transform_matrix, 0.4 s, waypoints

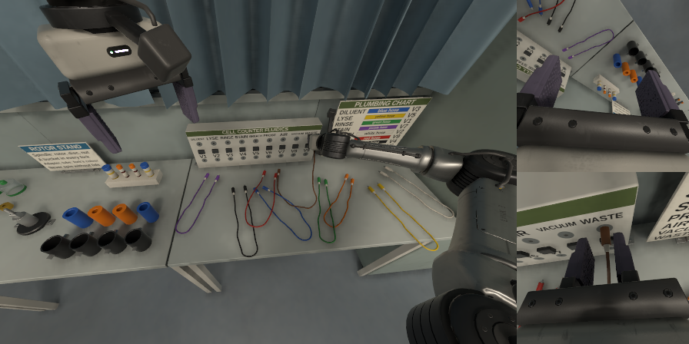R 509 -599 176, 70 -51 -50, -58 -81 0, 27. L 471 -77 477, 0 0 -100, 0 100 0, 94. Base. Camera 220 -51 605, 51 -44 -74, -65 -76 0
right matrix: 0.404 -0.583 0.705 0.509 -0.287 -0.812 -0.508 -0.599 0.869 0.002 -0.495 0.176; gripper: 0.027
left matrix: -1.000 -0.001 0.000 0.471 -0.001 1.000 -0.001 -0.077 0.000 -0.001 -1.000 0.477; gripper: 0.094
base: 0.000 0.000 0.000

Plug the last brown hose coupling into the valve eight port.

right matrix: 0.337 -0.736 0.587 0.529 -0.365 -0.677 -0.639 -0.466 0.868 0.001 -0.497 0.100
left matrix: -1.000 -0.001 0.000 0.471 -0.001 1.000 0.000 -0.076 0.000 0.000 -1.000 0.477
